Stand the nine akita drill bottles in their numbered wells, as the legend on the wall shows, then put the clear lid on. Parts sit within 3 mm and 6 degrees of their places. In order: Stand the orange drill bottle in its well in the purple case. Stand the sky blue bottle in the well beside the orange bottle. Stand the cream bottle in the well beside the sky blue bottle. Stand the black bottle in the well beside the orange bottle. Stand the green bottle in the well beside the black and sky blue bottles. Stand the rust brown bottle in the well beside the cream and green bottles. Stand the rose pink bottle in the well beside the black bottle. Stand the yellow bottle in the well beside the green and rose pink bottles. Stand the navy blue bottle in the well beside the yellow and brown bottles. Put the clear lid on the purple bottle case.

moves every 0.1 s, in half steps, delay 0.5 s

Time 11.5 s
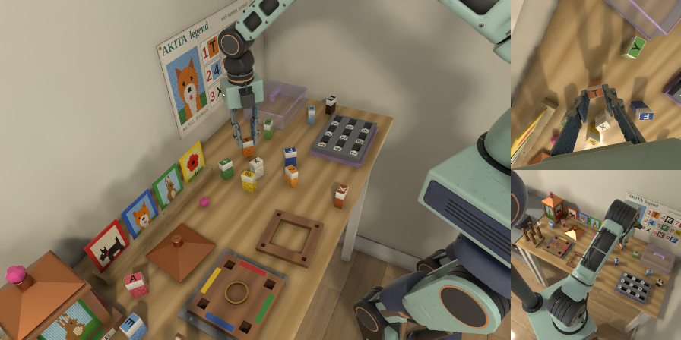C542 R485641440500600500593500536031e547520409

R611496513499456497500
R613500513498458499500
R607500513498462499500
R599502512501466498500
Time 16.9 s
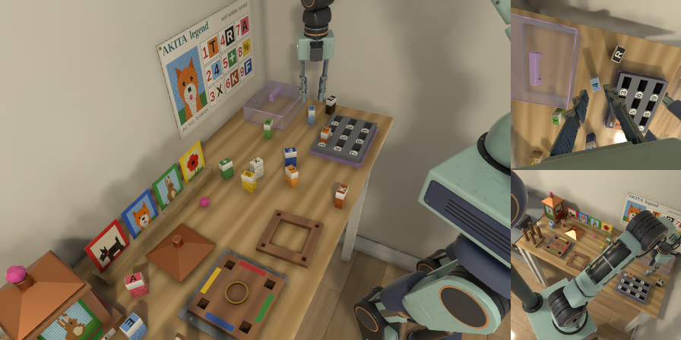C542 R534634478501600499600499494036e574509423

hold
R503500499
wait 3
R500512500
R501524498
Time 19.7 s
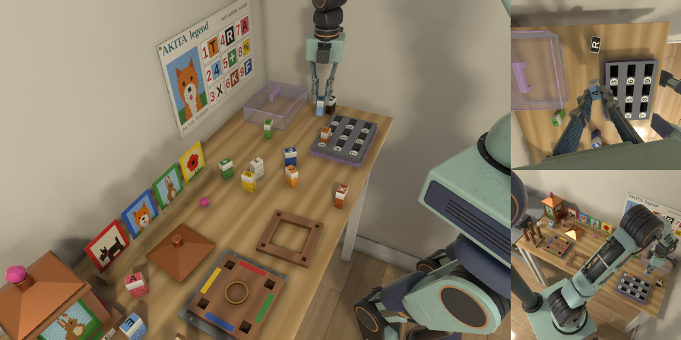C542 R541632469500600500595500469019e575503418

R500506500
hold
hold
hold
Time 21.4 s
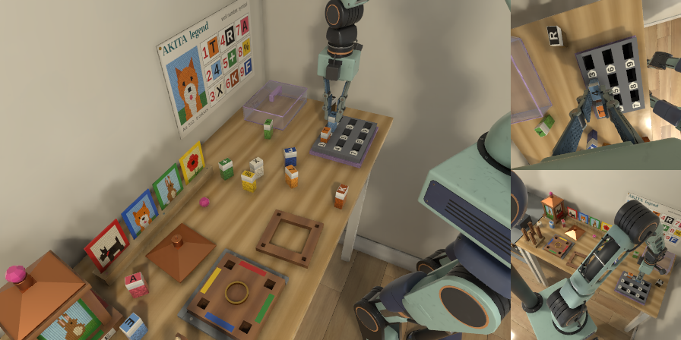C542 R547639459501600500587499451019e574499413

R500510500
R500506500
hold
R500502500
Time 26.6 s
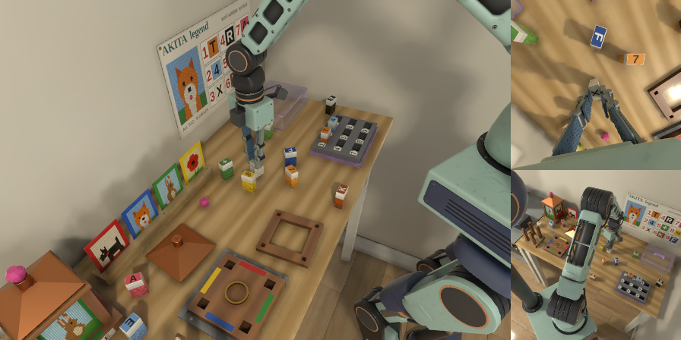C542 R490641418500600500567500425019e543510389

R589472574499488497500
R589484573499486497500
R592492576501486498500
R592496576501486498500
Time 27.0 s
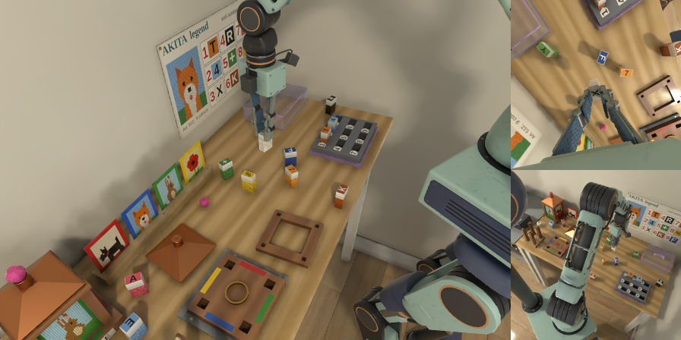C542 R499623426499600500571501430019e555499389

R592498578500486500500
R592500576500486500500
R592504576501488498500
R589514573501490498500
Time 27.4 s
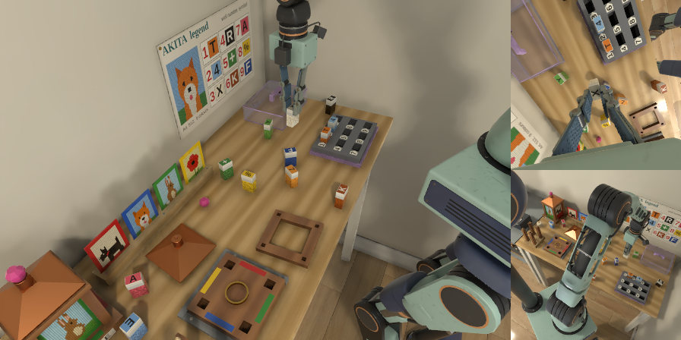C542 R518618442500600499578499437019e566493395

R583530568501490498500
R557556547501492498500
R527574524
R510568508503498499500
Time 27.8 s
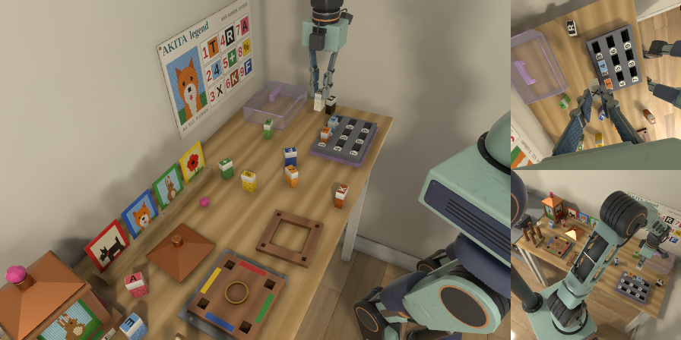C542 R539617458500600499584499446019e576492403

R502550501
R498524499
R498510499
hold
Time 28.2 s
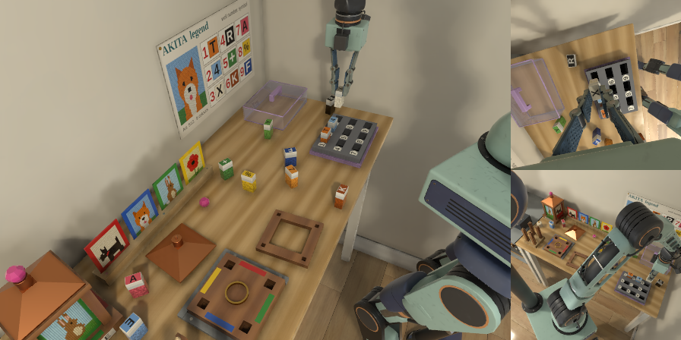C542 R554626471501600498587498451019e580496413

hold
hold
R500502500
R498504499
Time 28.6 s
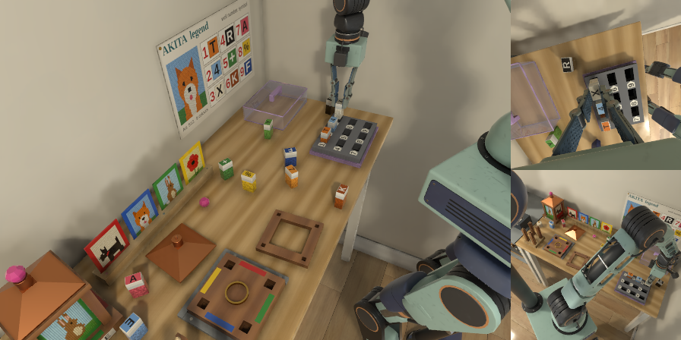C542 R554636471501600499588499452019e578501418

R498508499
R500510500
R500512500
R500512500
R500512500
R500512500
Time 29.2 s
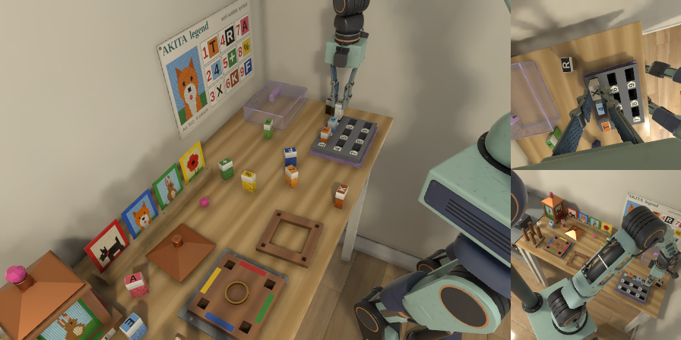C542 R554636471501600499588499452019e577501418

R500510500
R500510500
R500512500
R500510500
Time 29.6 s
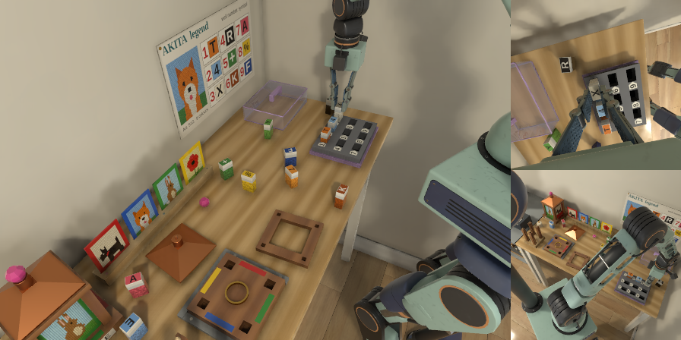C542 R554638471501600500588499452019e577503419

R500508500
R500504500
R500502500
hold
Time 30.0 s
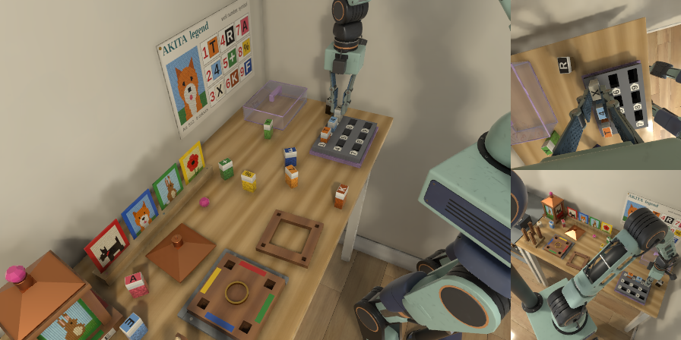C542 R554641471501600499588499452019e576504420

hold
R500500500500500500513
hold
hold
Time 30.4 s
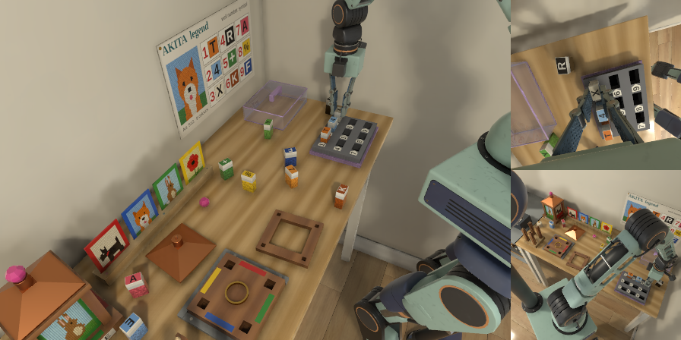C542 R554643471501600500588499452019e576505421

hold
R500494500
R500474500
R500452506500502500500
R495440535500510500500
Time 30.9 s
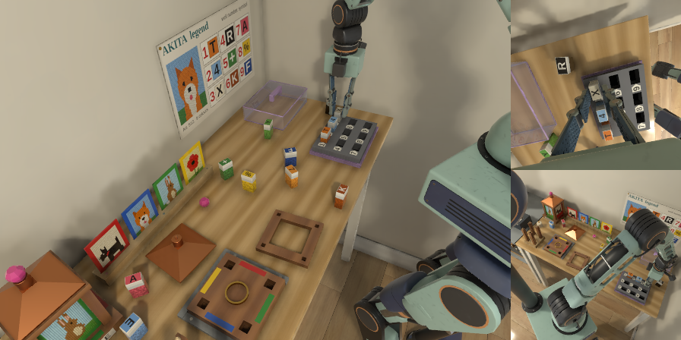C542 R554643471501600500588499452032e576505421

R490442563499520502504
R489472582499524502500
R491502582502524501500
R491522559502516501500
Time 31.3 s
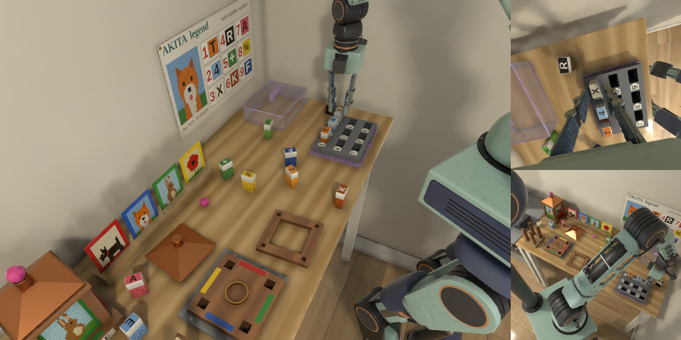C542 R554639471501600500588499452032e576504420

R495528533502508501500
R499518513502504501500
hold
hold
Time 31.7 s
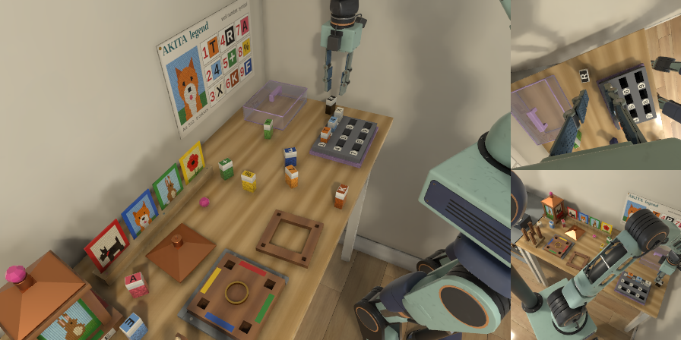C542 R552630485500600499580499440036e577504421

hold
R503514499
R503526499
R503534499
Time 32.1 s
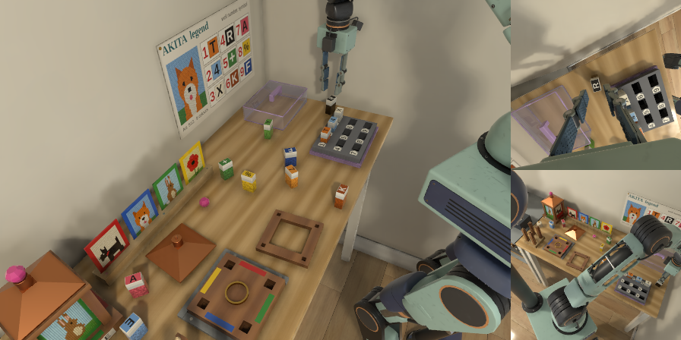C542 R551634492500600500576500435036e575511427

R502536501
R503532499
R500524500500502500478
R500514500
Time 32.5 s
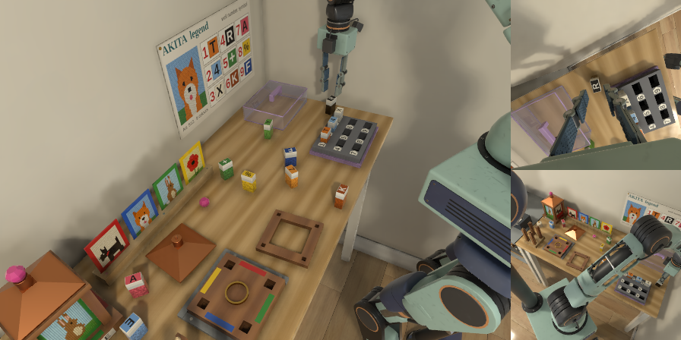C542 R551636491500600500576500435036e575511427

R500506500500500500500
hold
R500500500
hold
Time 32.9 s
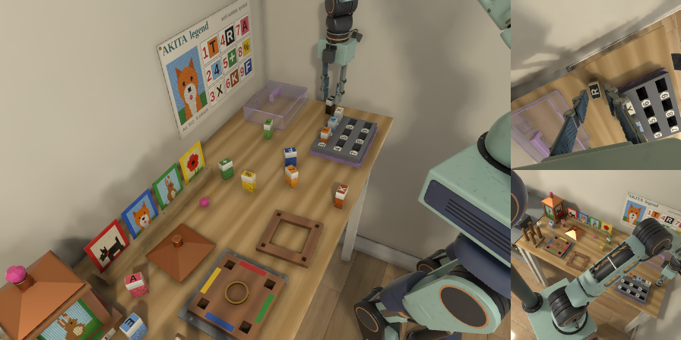C542 R552643491500600500576500435036e574515429

hold
R500476500
R500448496500498500500
R498420478500494500500
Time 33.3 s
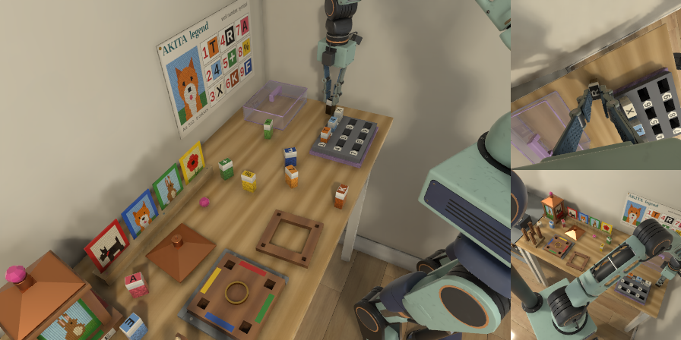C542 R552644491500600500576500434019e574516430

R498410456498492499500
R499420428499490497500
R498444402499488497500e522430429
R495470388498488499500
R498488383496488499500
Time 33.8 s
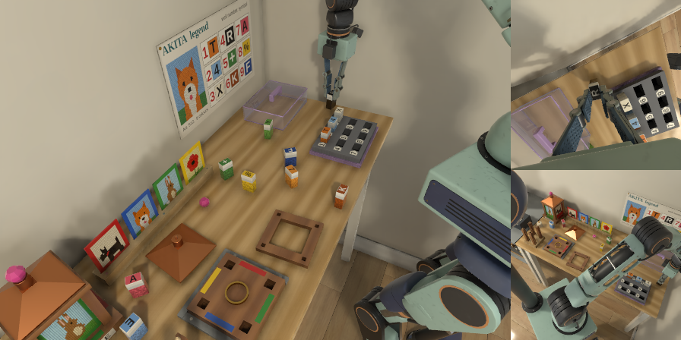C542 R552637490500600500576500435019e574513428

R497506380496488499500
R496520382499488497500
R497538406499490497500
R499554428498492499500
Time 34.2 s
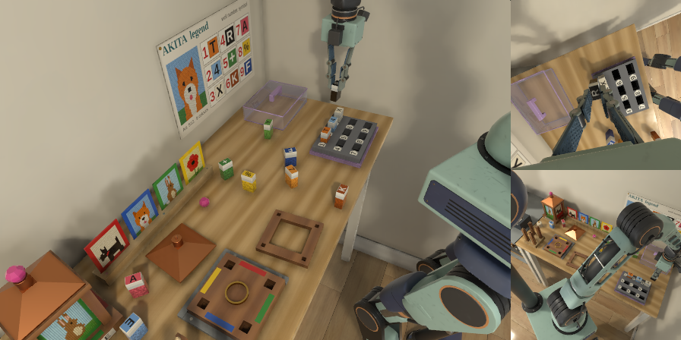C542 R551622473500600501581500442019e579498414

R499556461
R499544487497498501500
R501526498
hold
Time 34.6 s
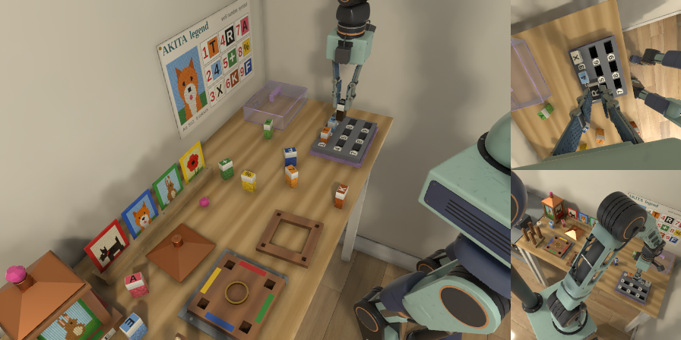C542 R551624448501600501586499449019e581489401

hold
hold
hold
R499504502
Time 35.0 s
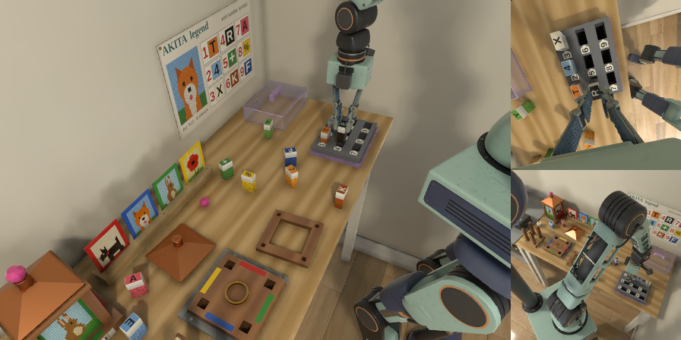C542 R551635440502600499588498452019e576491402

R499508502
R500510500
R500510500
R500512500
R500512500
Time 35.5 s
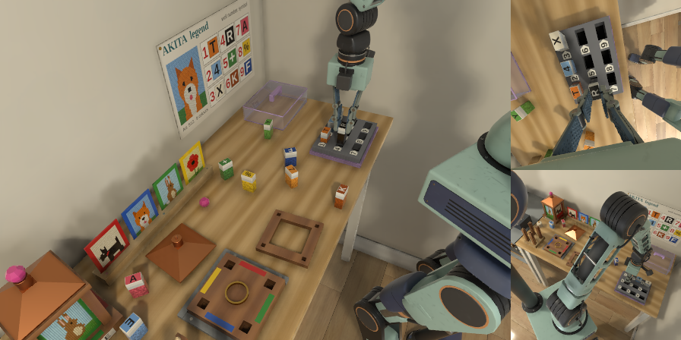C542 R551636441501600499588498452019e576492403

R500510500
R500510500
R500512500
R500512500
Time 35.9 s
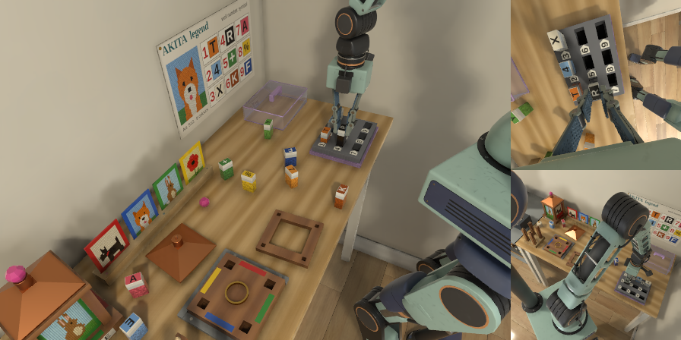C542 R551638441501600499588498452019e575493404

R500510500
R500510500
R500508500
R501506498
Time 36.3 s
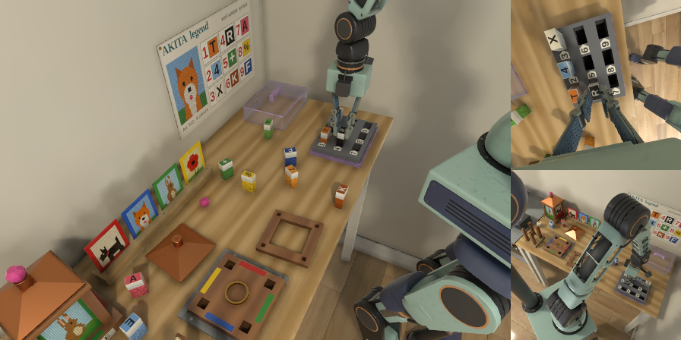C542 R551640441501600499588498452019e574494406

hold
R500500500
hold
R500500500501500498511
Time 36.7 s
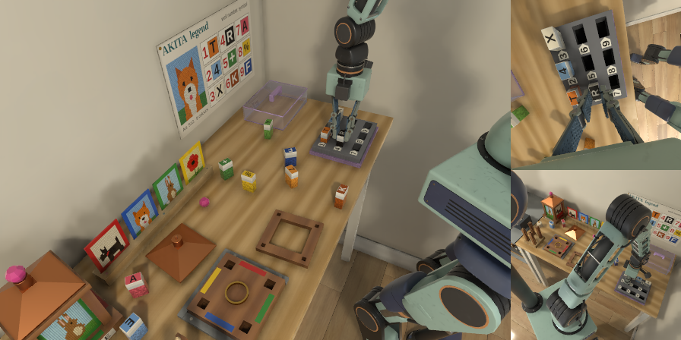C542 R551643441501600499588498452019e573496407

hold
hold
hold
hold
R500484500
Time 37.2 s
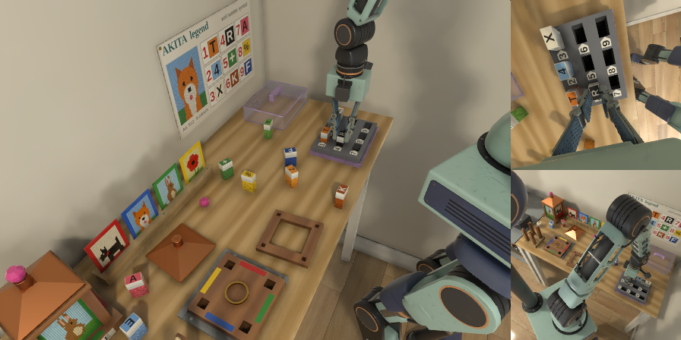C542 R551643441501600499588498452019e573496408

R500460500
R481442494499502502500
R451434487499506502500
R422442479500510500500
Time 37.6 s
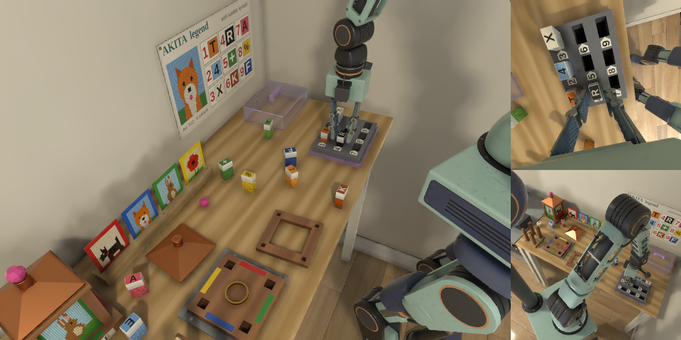C542 R551643441502600500588498452030e572496407

R401462473500514500500
R389482470500514500500
R385490469500516500504
R385494469500516500500
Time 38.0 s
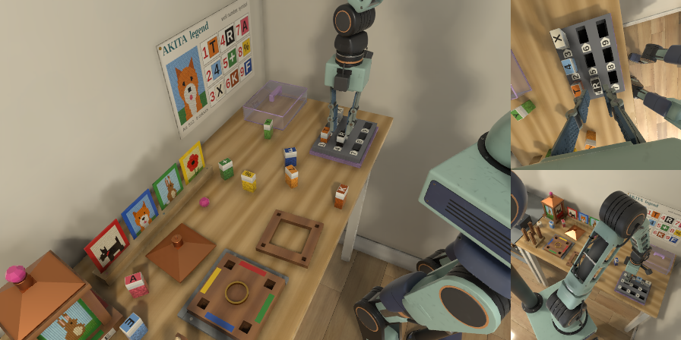C542 R548634440501600499587499451030e575492403

R385498469499516502503
R387502470501516503500
R389504470501518503500
R386506467501518503500
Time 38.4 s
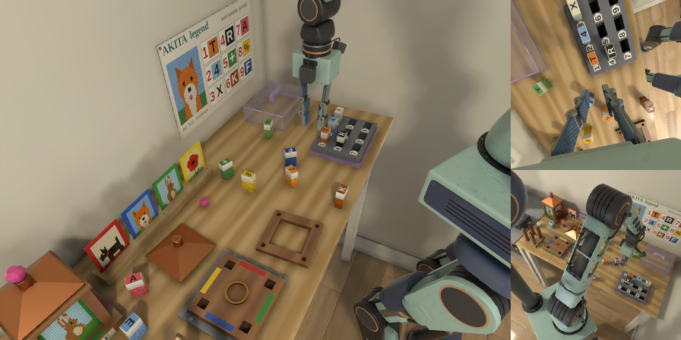C542 R526626434501600500582499443030e569491394

R389510470499514502500e445550493
R393516470499512502500e446556495
R406524475501512503500
R430530481501508503500
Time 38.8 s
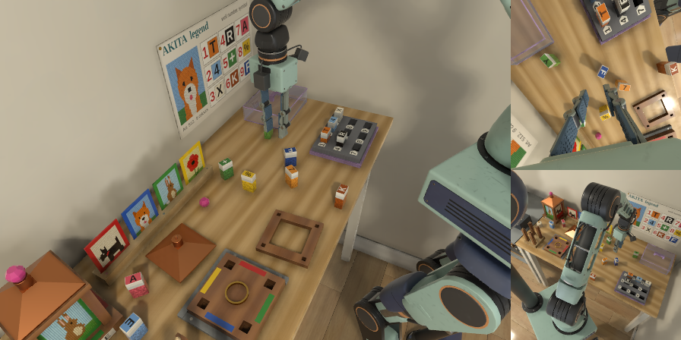C542 R501626427501600500574499432035e556498390

R459534490501504503500
R484526498
hold
R500500500499500502500
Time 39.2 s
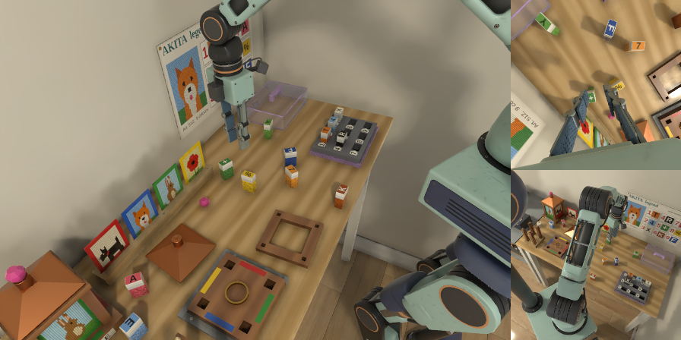C542 R478628421501600500566499425035e543510388

hold
hold
hold
R499512502
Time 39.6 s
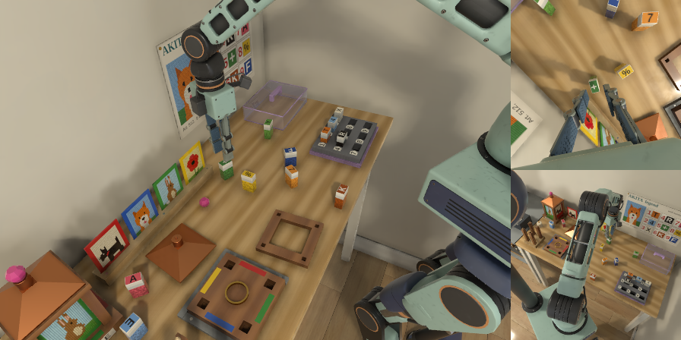C542 R470634419501600500563500423035e536519387

R499526502
R499536502
R499536502
R499532502
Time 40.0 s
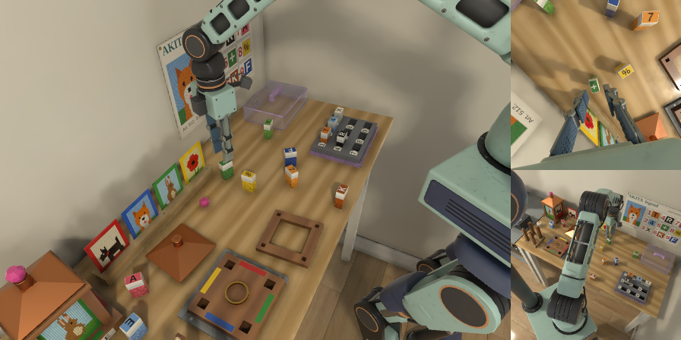C542 R470634419500600500563500423035e537518387

R500524500500500500479
R501514498
R500506500
hold
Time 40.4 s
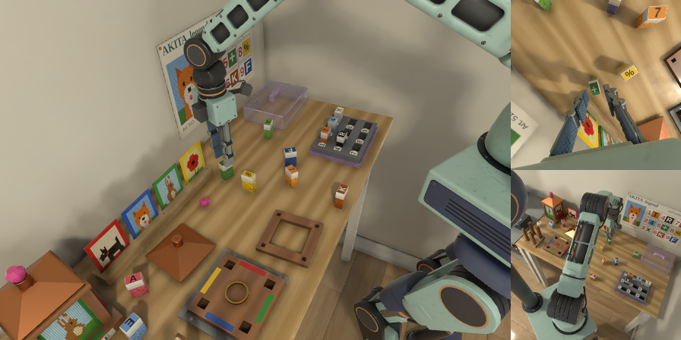C542 R470640419500600500563500423035e535521387

hold
hold
hold
R500478500
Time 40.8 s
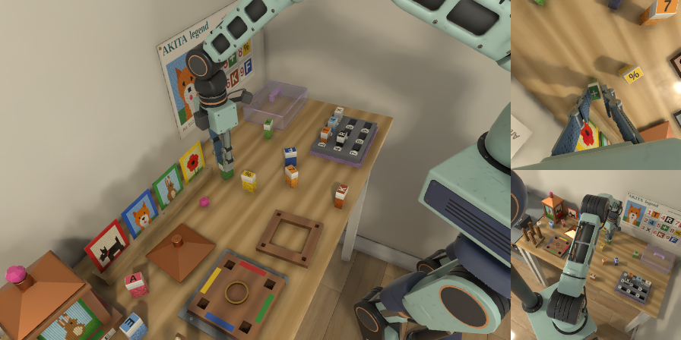C542 R469644419500600500563499423020e534524388

R504450501
R520424508500496500500
R539416516500492500500
R563420525500490500500
R584436532499488497500
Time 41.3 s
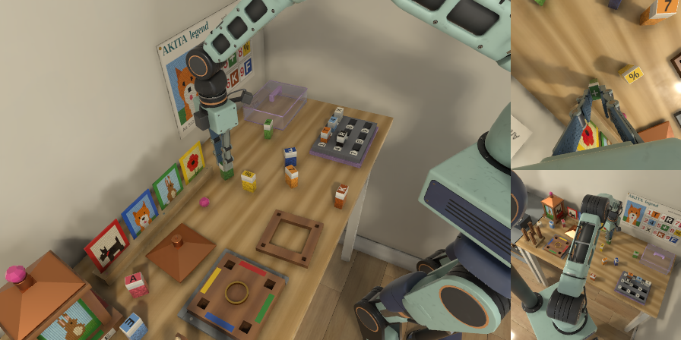C542 R470644419501600500563499423019e534524388

R597454537499488497500
R604468542499488497500
R608480543499486497500
R608488543499486497500
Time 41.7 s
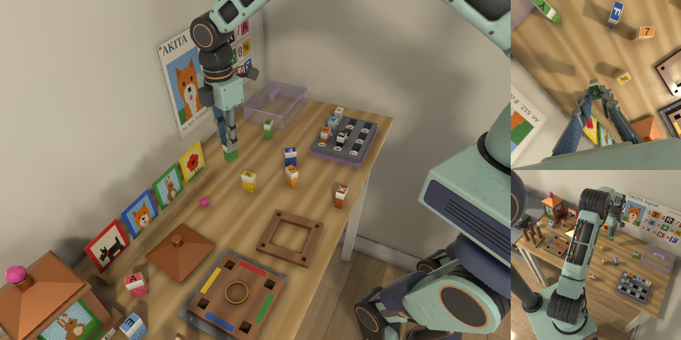C542 R475628421499600500567501425019e540514387

R608494541499486497500
R608498541499486497500
R606502541499486497500
R606504543499486497500
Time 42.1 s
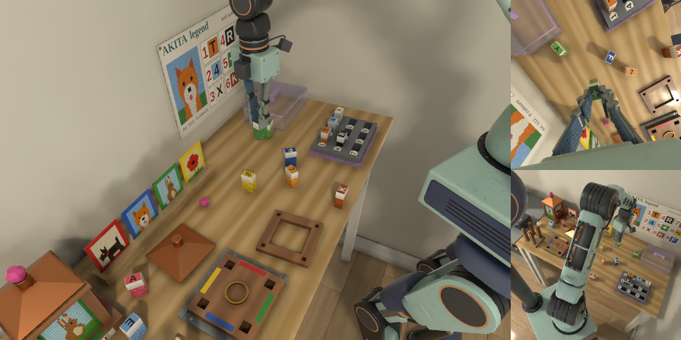C542 R497619430500600500573500432019e554499389

R609506544501488498500
R610510542501488498500
R605518540501488498500
R601530538499490497500
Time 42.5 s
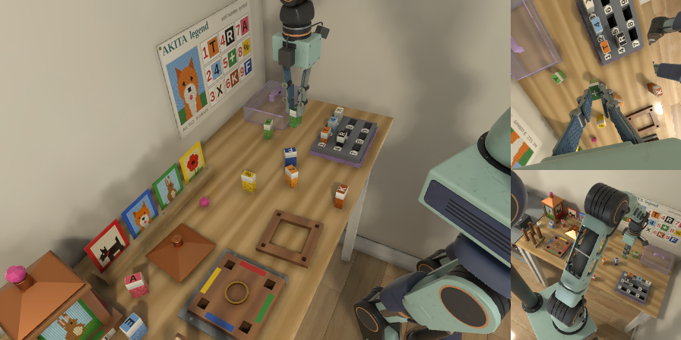C542 R520618439500600499580499440019e567492393

R572550529499494497500
R539566516501496498500
R515562506
R504546501
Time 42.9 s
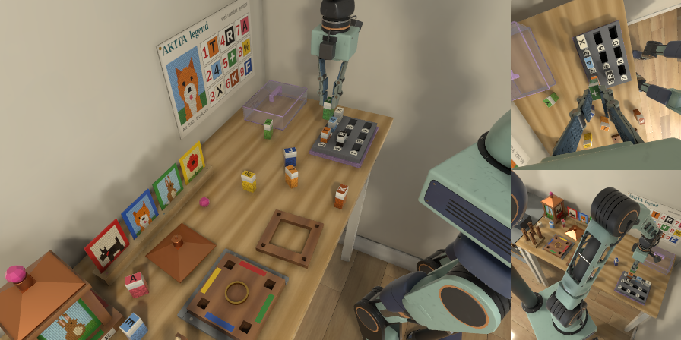C542 R544619448501600499586499448019e577488397

R500524500
hold
hold
hold
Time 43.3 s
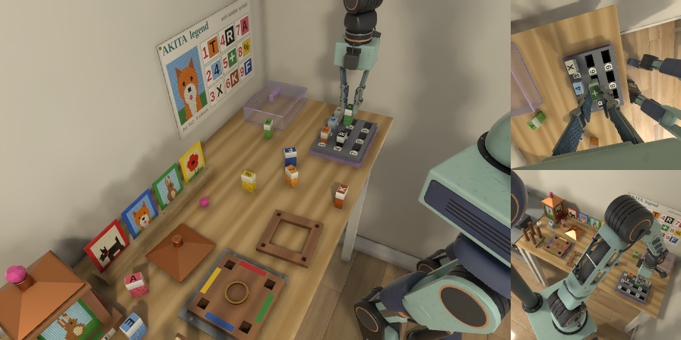C542 R557631453502600498588497452019e580491405

R498500499
R499504497
R499508497
R500510500
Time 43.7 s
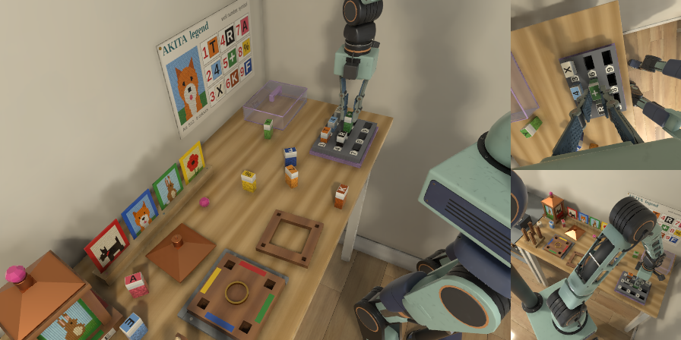C542 R558636453502600499588498452019e578494409

R500510500
R500510500
R500512500
R500512500
R500510500
